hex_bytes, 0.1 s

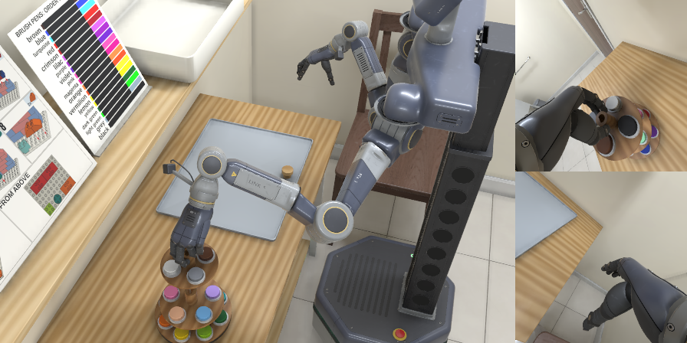R 210 1238 1745, 0 100 0, -95 0 31, 96, tips 15 -12 123, 21 106 124, 4 106 125, -13 107 122, -28 104 102. L -162 1122 877, 0 100 1, 45 -1 89, 21, tips 14 -28 124, 24 -64 125, 6 -65 125, -10 -43 56, -22 -42 51. Base. Camera 1357, 0 70 72, 100 0 0

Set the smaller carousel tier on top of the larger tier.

8008008008008008000008008008008008008008008008008008008008008008007F17CB83B81080F7DEEEA800800800800800800800800800800800800800800800800800800
